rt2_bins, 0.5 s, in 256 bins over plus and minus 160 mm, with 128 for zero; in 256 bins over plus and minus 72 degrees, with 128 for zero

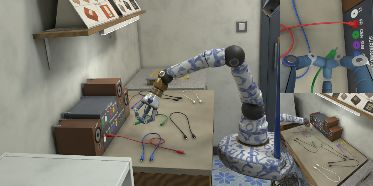R 564 252 84, 43 43 -79, 87 -43 24, 1, tips 0 -10 132, 6 3 129, -7 6 133. Base. Camera 29 1586 687, 35 -89 -30, -94 -34 -8

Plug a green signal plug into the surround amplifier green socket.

0 166 176 124 133 127 69 255 128 128 128 128 128 128 128 128 128 128 128 128
